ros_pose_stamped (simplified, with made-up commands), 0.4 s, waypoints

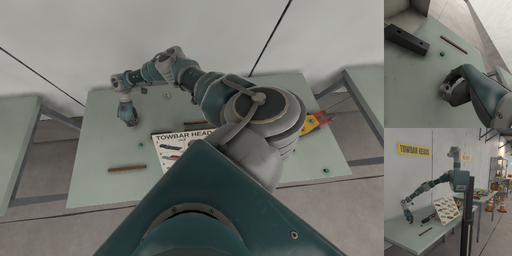R 535 -78 25, -1 0 -100, -54 84 0, 17, tips 16 30 124, 23 62 125, 5 62 125, -10 40 63, -21 39 57. Base. Head -49 69. Camera 92 -45 727, 23 -27 -93, -76 -65 0
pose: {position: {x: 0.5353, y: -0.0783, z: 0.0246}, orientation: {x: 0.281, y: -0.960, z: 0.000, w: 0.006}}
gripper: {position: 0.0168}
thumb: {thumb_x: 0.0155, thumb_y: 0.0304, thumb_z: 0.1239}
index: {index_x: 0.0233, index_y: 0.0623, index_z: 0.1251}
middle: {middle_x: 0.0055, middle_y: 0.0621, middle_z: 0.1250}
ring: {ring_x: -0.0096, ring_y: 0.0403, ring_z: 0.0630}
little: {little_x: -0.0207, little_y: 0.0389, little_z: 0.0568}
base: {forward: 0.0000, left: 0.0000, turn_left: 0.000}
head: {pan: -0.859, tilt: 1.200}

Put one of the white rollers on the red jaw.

pose: {position: {x: 0.5356, y: -0.0785, z: 0.0830}, orientation: {x: 0.373, y: -0.928, z: -0.001, w: 0.006}}
gripper: {position: 0.0013}
thumb: {thumb_x: 0.0172, thumb_y: 0.0515, thumb_z: 0.1171}
index: {index_x: 0.0220, index_y: 0.0505, index_z: 0.1213}
middle: {middle_x: 0.0053, middle_y: 0.0504, middle_z: 0.1203}
ring: {ring_x: -0.0095, ring_y: 0.0402, ring_z: 0.0590}
little: {little_x: -0.0204, little_y: 0.0389, little_z: 0.0531}
base: {forward: 0.0000, left: -0.0001, turn_left: 0.000}
head: {pan: -0.858, tilt: 1.200}
